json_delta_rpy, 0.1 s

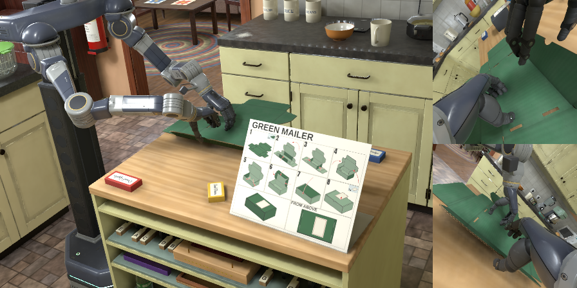R 602 -23 63, 11 26 -96, -5 97 25, 72, tips 15 8 124, 21 102 126, 4 89 125, -12 90 122, -27 82 111. L 570 119 18, 0 0 -100, -100 1 0, 50, tips 14 -15 125, 21 -80 126, 4 -81 125, -12 -81 122, -27 -83 110. Base. Camera 1568 -1402 885, -49 74 -46, 85 51 -9

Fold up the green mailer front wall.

{"right": {"position": {"x": 2.3, "y": 2.3, "z": -5.0}, "rotation": {"roll": -0.1, "pitch": -0.3, "yaw": 0.1}, "grip": 0.69, "thumb": {"thumb_x": 0.0, "thumb_y": 0.9, "thumb_z": 0.0}, "middle": {"middle_x": 0.0, "middle_y": -1.6, "middle_z": 0.0}, "ring": {"ring_x": 0.0, "ring_y": -1.6, "ring_z": 0.0}, "little": {"little_x": 0.0, "little_y": 2.5, "little_z": 0.0}}, "left": {"index": {"index_x": 0.2, "index_y": -1.2, "index_z": -0.4}}}
